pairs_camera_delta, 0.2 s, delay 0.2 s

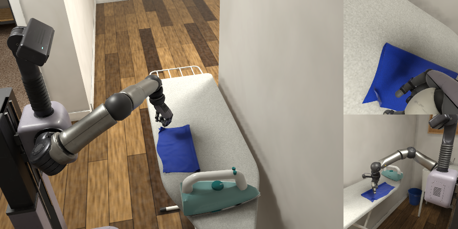R -45 34 1557, -31 64 71, 83 54 -13, 15, tips 13 20 105, 13 59 106, 6 36 62, -8 34 56. Camera 1892, -6 -80 -59

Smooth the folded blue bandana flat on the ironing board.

position x=-7 y=+20 z=+27 thumb thumb_x=+0 thumb_y=+0 thumb_z=-1 index index_x=+0 index_y=-1 index_z=-1 middle middle_x=+0 middle_y=+0 middle_z=+0 ring ring_x=+0 ring_y=+1 ring_z=+0
